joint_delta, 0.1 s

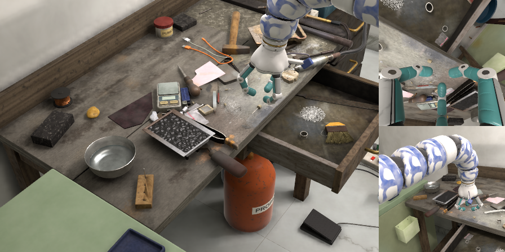R joints 47 32 -19 0 10 -29 -100, 916 -430 66, 11 10 -99, -2 100 10, 33, tips 0 -28 133, 20 11 133, -19 11 133. Torso joints 472. Camera 412 464 837, 49 -58 -65, -79 -61 -5

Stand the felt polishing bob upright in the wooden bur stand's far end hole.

R429485556506482506459496t500504500i499500500m501500500
